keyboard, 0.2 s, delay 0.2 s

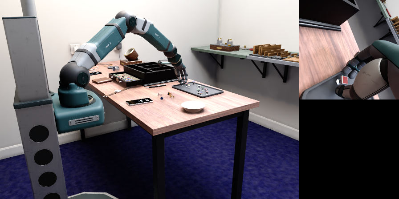R 185 392 1510, 17 98 -6, 50 -3 87, 26, tips 15 26 125, 21 68 126, 4 68 126. Base. Camera 419, -1 31 95, 100 3 0

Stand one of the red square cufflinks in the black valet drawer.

> x14 thumb 0 1 0 index 0 -1 -1 middle 0 -1 -1
